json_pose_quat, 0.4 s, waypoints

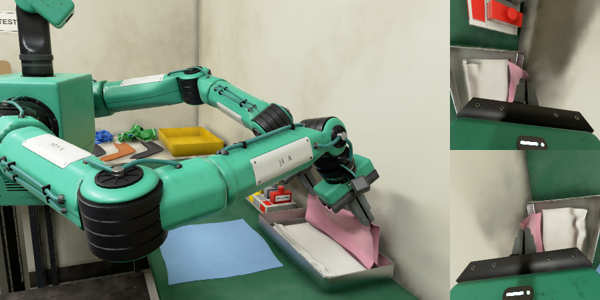R 774 -344 117, 57 12 -81, -79 -18 -58, 2. L 731 -157 110, 58 14 -81, 79 17 59, 3. Base. Camera 409 -997 428, 12 96 -25, 99 -11 2
{"right": {"position": [0.774, -0.344, 0.117], "rotation": [0.235, -0.743, 0.596, -0.193], "gripper": 0.002}, "left": {"position": [0.731, -0.157, 0.110], "rotation": [0.191, 0.595, 0.741, 0.246], "gripper": 0.003}, "base": [0.000, 0.000, 0.000]}

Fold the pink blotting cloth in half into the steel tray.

{"right": {"position": [0.762, -0.347, 0.109], "rotation": [0.219, -0.748, 0.600, -0.179], "gripper": 0.003}, "left": {"position": [0.717, -0.160, 0.102], "rotation": [0.180, 0.598, 0.747, 0.228], "gripper": 0.002}}
